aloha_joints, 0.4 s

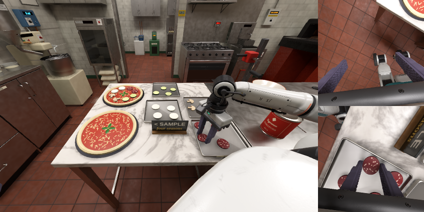R joints 116 104 -116 133 -95 94 -46, 271 -415 17, 0 0 -100, 97 -26 0, 44. L joints 136 49 -111 114 123 -93 60, 369 213 211, 0 0 -100, 0 -100 0, 128. Torso joints 366. Base. Head -37 38. Camera 139 -52 448, 63 -48 -61, -61 -80 0
[2.380, 0.858, -1.931, 1.984, 2.145, -1.627, 1.046, 1.00, 2.031, 1.823, -2.021, 2.313, -1.651, 1.642, -0.794, 0.35, 0.366, 0.000, 0.000, 0.000, -0.651, 0.660]

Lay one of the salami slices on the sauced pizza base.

[2.380, 0.858, -1.932, 1.984, 2.145, -1.627, 1.046, 1.00, 2.070, 1.804, -1.903, 2.309, -1.545, 1.759, -0.781, 0.34, 0.366, 0.000, 0.000, 0.000, -0.651, 0.660]
